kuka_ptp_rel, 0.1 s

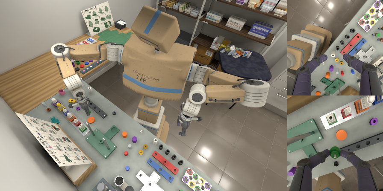R joints 107 60 -118 119 -74 1 -78, 319 -376 181, 0 0 -100, -71 -71 0, 21, tips 0 -20 146, 0 18 146. L joints 129 38 -113 135 -70 22 27, 286 245 301, 0 0 -100, 93 36 1, 37, tips 0 27 146, 0 -27 147. Torso joints 614. Base. Camera 697 133 1081, -58 -17 -80, -33 94 4

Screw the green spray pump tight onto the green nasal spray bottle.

R: PTP_REL {A1 -0.67, A2 -0.64, A3 -0.39, A4 -4.64, A5 0.74, A6 0.80, A7 -6.38}
R: GRIP(6.4)
L: PTP_REL {A1 -0.02, A2 -0.01, A3 -0.03, A4 -0.09, A5 0.00, A6 0.00, A7 -0.08}
L: GRIP(37.4)
